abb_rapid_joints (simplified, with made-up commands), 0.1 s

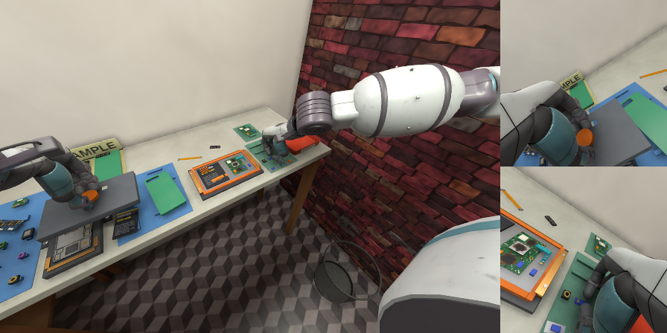R joints -9 99 34 133 51 -57 66, 612 -368 2, 0 -1 -100, 100 -6 0, 3, tips 24 42 132, 26 77 135, 9 55 84. L joints 123 57 -78 136 58 -88 77, 629 143 118, 2 -3 -100, -100 0 -2, 28, tips 21 -35 154, 34 -83 155, 9 -83 154. Torso joints 277. Base. Camera 248 -43 429, 60 -38 -70, -53 -85 0
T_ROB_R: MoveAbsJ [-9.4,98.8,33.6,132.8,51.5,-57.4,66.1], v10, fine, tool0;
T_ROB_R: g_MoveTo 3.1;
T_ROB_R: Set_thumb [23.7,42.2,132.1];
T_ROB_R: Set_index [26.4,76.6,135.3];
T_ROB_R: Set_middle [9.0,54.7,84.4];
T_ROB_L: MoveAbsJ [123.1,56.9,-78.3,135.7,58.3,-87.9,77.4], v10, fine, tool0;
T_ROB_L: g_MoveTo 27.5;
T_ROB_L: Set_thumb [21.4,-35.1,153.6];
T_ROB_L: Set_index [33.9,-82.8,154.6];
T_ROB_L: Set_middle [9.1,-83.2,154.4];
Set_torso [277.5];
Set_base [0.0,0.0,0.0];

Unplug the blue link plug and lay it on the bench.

T_ROB_R: MoveAbsJ [-9.0,98.4,33.7,132.6,52.4,-57.2,65.4], v20, fine, tool0;
T_ROB_R: g_MoveTo 3.5;
T_ROB_R: Set_thumb [23.7,42.0,132.2];
T_ROB_R: Set_index [26.1,77.9,135.9];
T_ROB_R: Set_middle [9.0,54.6,83.9];
T_ROB_L: g_MoveTo 12.0;
T_ROB_L: Set_thumb [21.9,-44.1,151.6];
T_ROB_L: Set_index [32.7,-76.7,153.5];
T_ROB_L: Set_middle [9.1,-79.0,153.2];
Set_base [0.1,0.0,0.0];
